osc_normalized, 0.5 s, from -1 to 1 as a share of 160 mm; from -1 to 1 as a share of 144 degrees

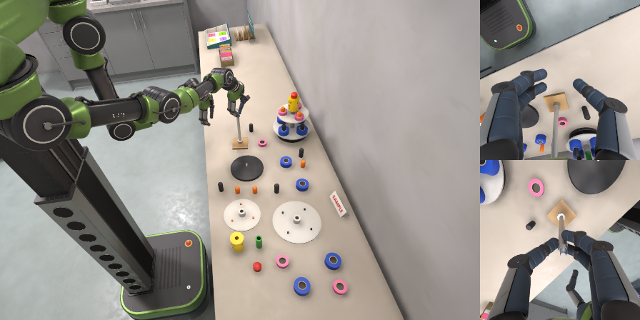R 554 341 206, 0 0 -100, -75 -66 0, 3, tips 0 -10 145, 12 11 146, -12 10 146. L 407 411 133, 0 0 -100, 47 88 0, 40, tips 0 29 145, 12 -28 146, -12 -28 146. Base. Camera 486 -746 1044, 3 68 -73, 99 -13 -7

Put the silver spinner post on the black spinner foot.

[0.002, -0.061, 0.330, 0.000, 0.000, -0.007, 1.00, 0.000, 0.000, 0.000, 0.000, 0.000, 0.000, 0.000, 0.000, 0.000, 0.000, 0.000, 0.000, 0.000, 0.000, 0.000, 0.36, 0.000, 0.000, 0.000, 0.000, 0.000, 0.000, 0.000, 0.000, 0.000, 0.000, 0.000, 0.000]
